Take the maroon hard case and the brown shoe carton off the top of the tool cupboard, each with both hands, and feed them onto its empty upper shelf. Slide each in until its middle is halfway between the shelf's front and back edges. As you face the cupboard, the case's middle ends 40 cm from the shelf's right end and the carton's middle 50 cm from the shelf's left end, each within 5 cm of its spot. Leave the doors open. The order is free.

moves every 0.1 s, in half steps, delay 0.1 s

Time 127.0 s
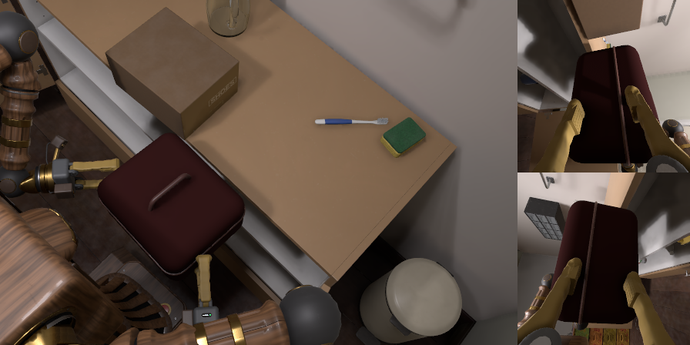C565 R487740309491508599492599491062e526671270 L439740359598511516509401510060e391678398

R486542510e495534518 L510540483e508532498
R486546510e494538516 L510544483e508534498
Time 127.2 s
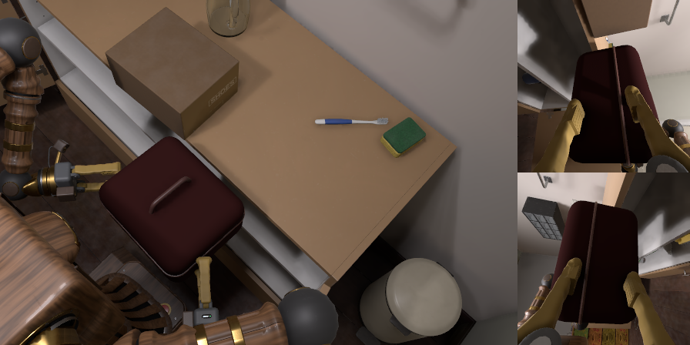C565 R487744309491508599492599491062e526675270 L438744359598511516509401510060e391682398

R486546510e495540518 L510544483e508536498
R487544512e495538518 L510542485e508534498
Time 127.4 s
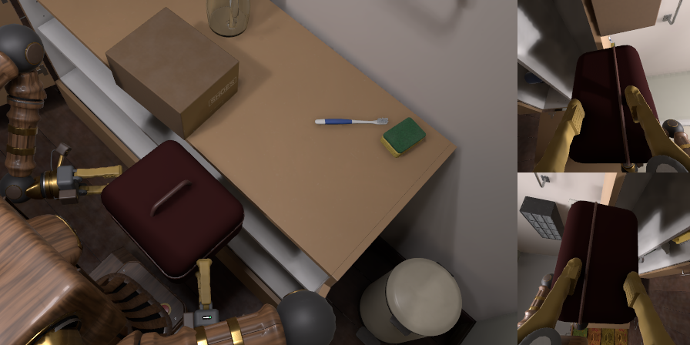C565 R487748309491508599492599491062e526679270 L438748359598511516509401510060e391686398

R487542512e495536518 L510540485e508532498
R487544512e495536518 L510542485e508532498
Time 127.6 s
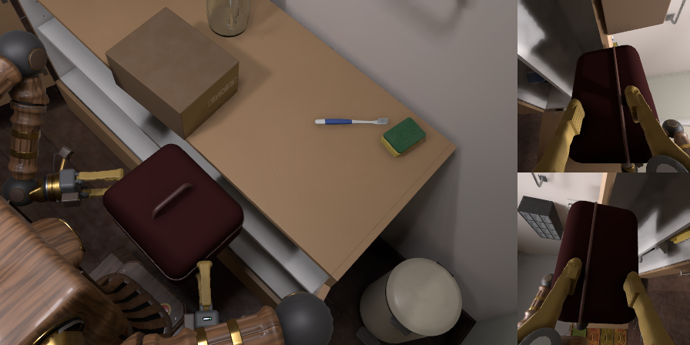C565 R487753309491508599492599491062e526685270 L438753359598511516509401510060e391692398

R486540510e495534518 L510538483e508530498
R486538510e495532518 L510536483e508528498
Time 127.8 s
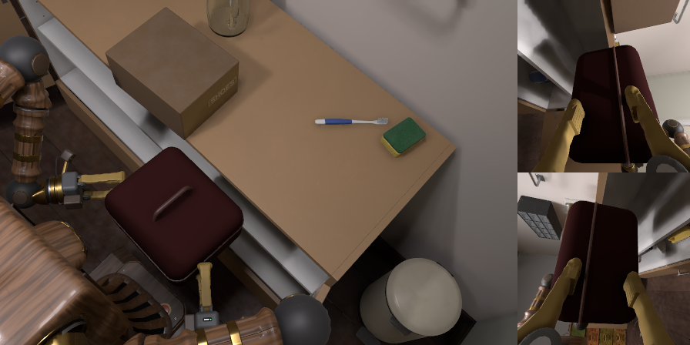C565 R487756310491508599492599491062e526687270 L438756359598511516509401510060e391694398

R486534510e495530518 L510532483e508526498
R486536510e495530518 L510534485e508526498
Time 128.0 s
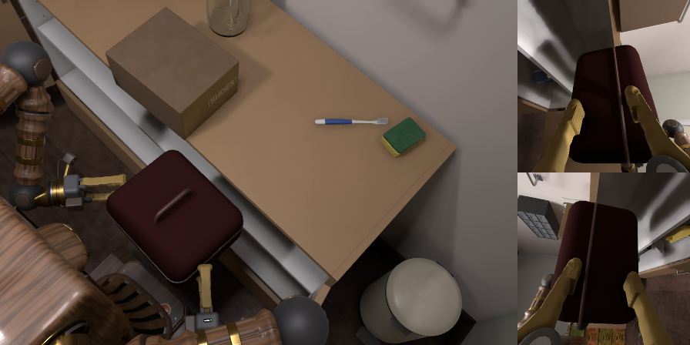C565 R487760309491508599492599491062e526691270 L438760359598511516509401510060e391698398

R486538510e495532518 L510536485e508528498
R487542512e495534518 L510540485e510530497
